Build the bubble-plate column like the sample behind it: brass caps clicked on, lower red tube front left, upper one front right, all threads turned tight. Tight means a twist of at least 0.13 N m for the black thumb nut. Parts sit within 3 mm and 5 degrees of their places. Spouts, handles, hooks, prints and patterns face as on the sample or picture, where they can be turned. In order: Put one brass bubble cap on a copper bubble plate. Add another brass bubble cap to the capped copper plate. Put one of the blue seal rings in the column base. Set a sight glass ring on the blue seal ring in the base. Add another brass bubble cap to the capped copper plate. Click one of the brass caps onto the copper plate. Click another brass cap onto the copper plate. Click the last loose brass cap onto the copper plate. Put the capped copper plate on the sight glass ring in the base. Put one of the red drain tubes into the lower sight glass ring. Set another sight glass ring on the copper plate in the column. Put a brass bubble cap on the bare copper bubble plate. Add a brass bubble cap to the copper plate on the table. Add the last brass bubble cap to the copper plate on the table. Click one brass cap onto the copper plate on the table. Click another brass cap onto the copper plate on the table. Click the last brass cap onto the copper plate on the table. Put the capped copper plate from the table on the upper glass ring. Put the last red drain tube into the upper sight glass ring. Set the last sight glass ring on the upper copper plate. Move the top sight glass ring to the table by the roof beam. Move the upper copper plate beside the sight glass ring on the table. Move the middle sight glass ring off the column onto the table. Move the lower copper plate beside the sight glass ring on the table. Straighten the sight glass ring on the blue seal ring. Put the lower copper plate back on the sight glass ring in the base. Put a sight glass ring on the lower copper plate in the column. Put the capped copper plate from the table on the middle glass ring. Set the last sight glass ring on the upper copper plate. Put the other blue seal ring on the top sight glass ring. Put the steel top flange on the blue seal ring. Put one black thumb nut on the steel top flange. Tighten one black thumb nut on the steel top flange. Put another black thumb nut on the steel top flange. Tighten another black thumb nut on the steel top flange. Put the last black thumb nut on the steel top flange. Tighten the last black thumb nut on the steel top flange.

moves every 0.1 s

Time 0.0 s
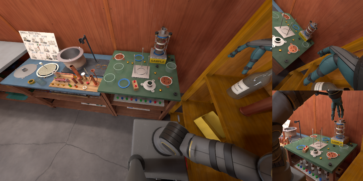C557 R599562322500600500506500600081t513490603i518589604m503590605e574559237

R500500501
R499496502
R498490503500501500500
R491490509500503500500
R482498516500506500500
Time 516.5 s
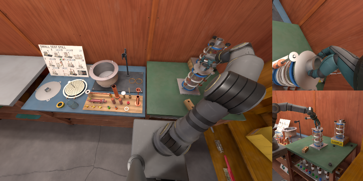C558 R613605366515599509484494599041t513510604i517563605m504564605e560550280

R499503500500500498500
R499503500
R499502500
R499501500
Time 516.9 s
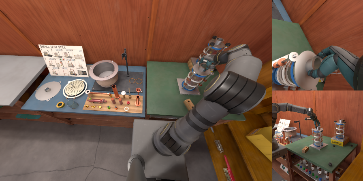C557 R611606366517598509484494598041t513510604i517563605m504564605e559549280

R500501500
Rt499526495m501488496
hold
hold
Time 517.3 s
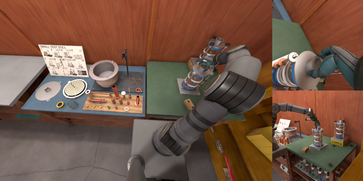C558 R613608366517598509484494599041t512510604i517562605m504564605e560550280

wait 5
R500499500
hold
R499500500
hold
hold
R500499500
hold
hold
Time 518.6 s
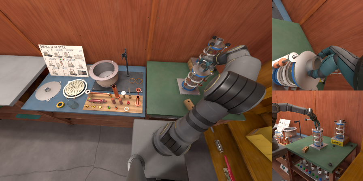C558 R613609366517598509484494599041t512510604i517562605m504564605e560550280

Rt501527495
hold
hold
R500498500
hold
hold
hold
R500498500
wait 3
R500500500t501519497i500488497m500492497
Rt500506500i500496500m500498500
Rt500499500i500501500m500501500
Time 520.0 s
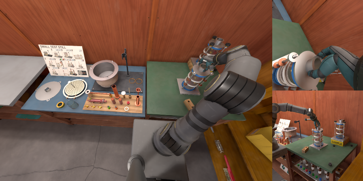C558 R613609366517598509484494599042t512509604i517563605m504565605e560550280

Rt500499500i500501500m500501500
Rt500499500i500502500m500502500
Rt500498500i500502500m500502500
Rt500495500i500508500m500507500
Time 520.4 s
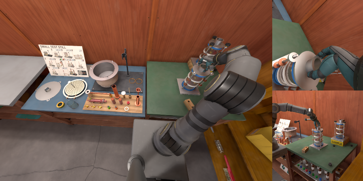C558 R613608366517598509484494599048t512506604i517566606m504567606e560550280

Rt500490500i500514500m500512500
Rt500490500i500514500m500513500
Rt500495500
hold
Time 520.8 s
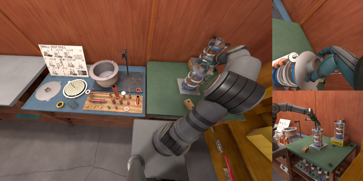C558 R613608366517598509484494599071t512497604i517581606m504581606e560550280

hold
R500498500m499500500
R500492500
R500486500
R500484500
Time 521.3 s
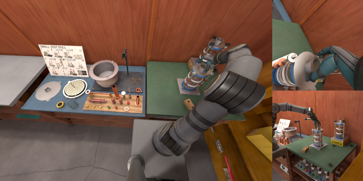C558 R613606366517598509484494599071t512497604i517581606m503581606e559550280

R500485500
hold
hold
R500499501
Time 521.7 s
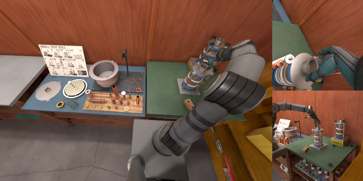C558 R613602366517598509484494599071t512497604i517581606m503581606e559550279

hold
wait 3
R500494500
R500488500
R500485500
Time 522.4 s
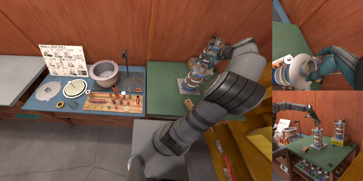C558 R613600366517598509484494599071t512497604i517581606m503581606e559549279

R500487500
hold
hold
hold
hold
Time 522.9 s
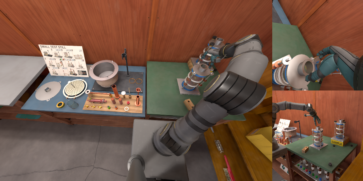C558 R613597366517598509484494599071t512497604i517581606m503581606e559549279

B500498500
B500491500
B500481500
B500469500
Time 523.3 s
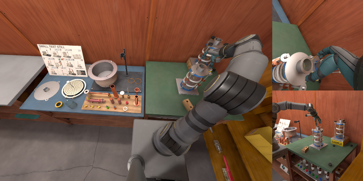C557 R615597368517598509483494598071t512497604i517581606m503581606e561549281

R503500501 B499459499
B499450499
B499443499
R501500500 B500436500
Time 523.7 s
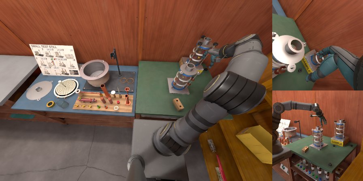C557 R618595369517598509483494598071t512497604i517581606m503581606e563547282

B500431499
B499428499
B499426499
B499426500
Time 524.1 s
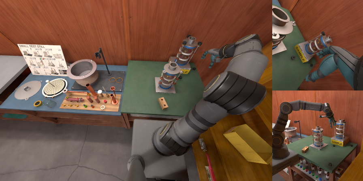C557 R616595365517598509483494598071t512497604i517581606m503581606e559547278

B500427499
B499430499
B499435499
B499441500
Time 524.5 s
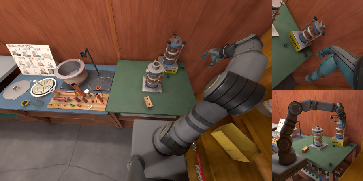C557 R616597371516598509483494598071t512497604i517581606m503581606e560549284

B500449500
B500458500
B500468499
B500478499
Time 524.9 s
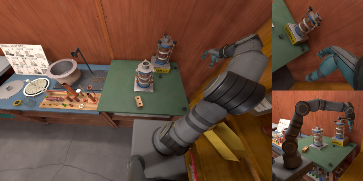C556 R612596370516598509483494598071t512497604i517581606m503581606e557548283

B500488500
hold
hold
hold
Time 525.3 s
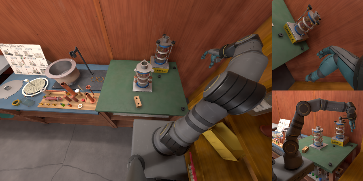C557 R612600367517598509483494598071t512497604i517581606m503581606e560552280

hold
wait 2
Rt501499500i500502500m500492499
Rt501496500i498505499m500472490
Rt500494499i496507498m501462474
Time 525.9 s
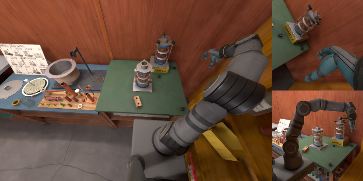C557 R612600367517598509483494598066t513495604i516584605m503563601e559552280

Rt500494499m502466464
Rt500496499i497504499m502482468
Rm501494482
Rm501498492
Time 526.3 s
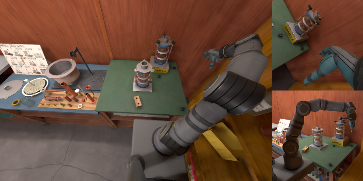C557 R612600367517598509483494598061t513490603i513590604m505537566e559552280

hold
R500498501t500503501i500496501m500500498
R498493501500498499500t500509501i500491501
R493492502500495499500t500511501i500489501
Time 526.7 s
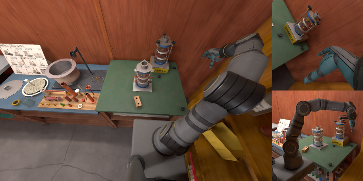C557 R612599367517598509482494598052t513495605i513583605m505537562e559552280

R482500505500490497500t500512500
R471513508500486497500t500504500i500494500
R460526512500482496500t500504500
R454534513500480495500t500501500
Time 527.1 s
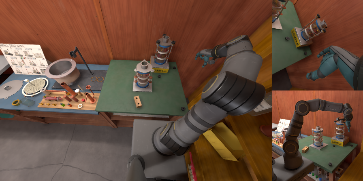C557 R602604370519597512465495594040t513503605i513575605m505537562e558551279

R451538515501479495500t500502500
R450540516501478495500
R451540516502479496500
R452541517502478496500
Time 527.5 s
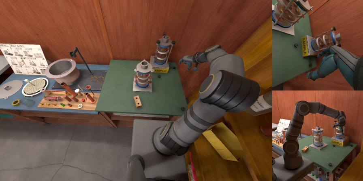C557 R586616375521596518444496583039t513504605i513575605m505537562e556551281

R453542517502479496500
R454543518502478496500
R454543519502479496500
R456543519503479496500
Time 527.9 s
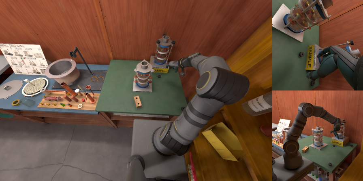C557 R568633382520594527422498563039t513504605i513575605m505537562e558554287

R459543519503480496500
R464542518504480497500
R471538516503483498500
R480532512503486498500
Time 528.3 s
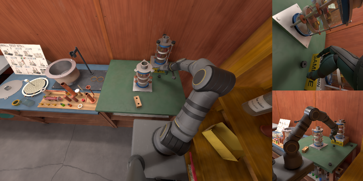C557 R555647389516592535410500543039t513504605i513575605m505537562e562561296

R488524507502491498500
R493516504502494499500
R498508502501497500500
hold
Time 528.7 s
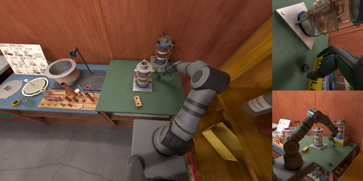C557 R553653390515591538407500537039t513504605i513575605m505537562e564566301

hold
hold
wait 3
R502509503t500503500i500495500
R504518506t500504500i500494500
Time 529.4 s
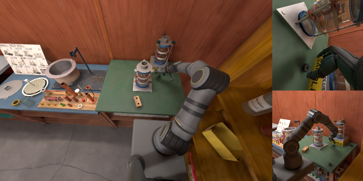C557 R553653391515591538407500536038t513505605i513574605m505537562e565566301

R506525509i500494500
R506525510500500499500t500503500i500494500
R505522509t500503500i500495500
R503517507t500503500i500495500
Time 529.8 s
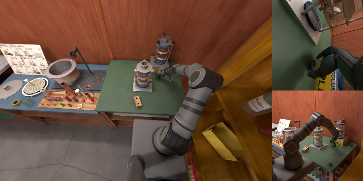C557 R555663394515591538407500536030t513509605i513565605m505537562e567573306

R502509504t500504500i500495500
Rt500504500i500496500
Rt500504500i500496500
R500500500t500505500i500496500
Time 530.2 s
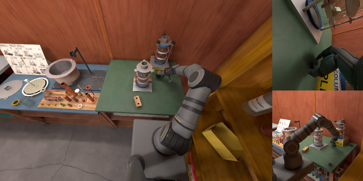C557 R555665395515591538407501537023t513513605i513561605m505537562e568574307

Rt500505500i500496500
Rt500505500i500496500
Rt500505500i500496500
Rt500505500i500496500
Rt500502500i500498500
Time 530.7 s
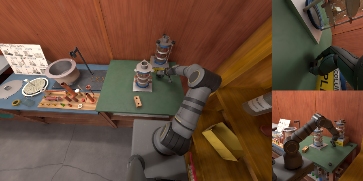C557 R555665395515591538407501537016t513518605i513557605m505537562e568575307

R500498500t500506499i500494499m500500499
R500491500t500509498i501491498m500500497
R500480500500498500500
R497466500500495500500t501511498i502489497m500500497
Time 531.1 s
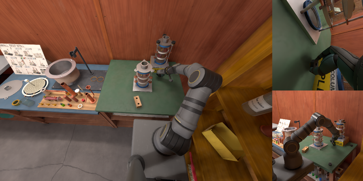C557 R555661395515591538406501535015t513519605i513556606m505537560e567573306

R494454499500490500500m500500497
R488445499500485500500
R483440499500481500500m500500497
R478440499499479500500
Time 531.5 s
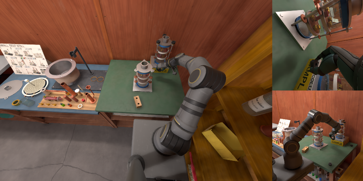C557 R550642395508591540402501518015t513519605i513556605m505537556e563567303

R475441499499479501500
R472442499499479501500m500500498
R469443499500479501500
R465446498500479500500
